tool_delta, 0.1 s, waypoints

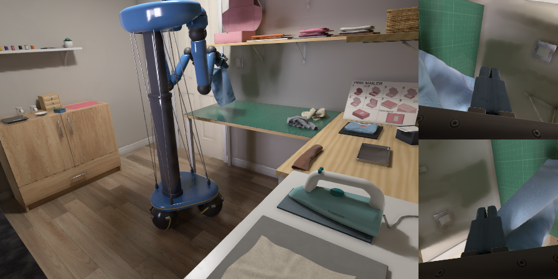R 132 177 2123, 52 59 62, -38 81 -45, 2. L -57 178 2285, 53 58 62, 38 -81 44, 2. Base. Camera 1380, -2 36 93, 100 6 0

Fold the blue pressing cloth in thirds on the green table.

R500557496480500500501 L499443495520500500498 B500500500
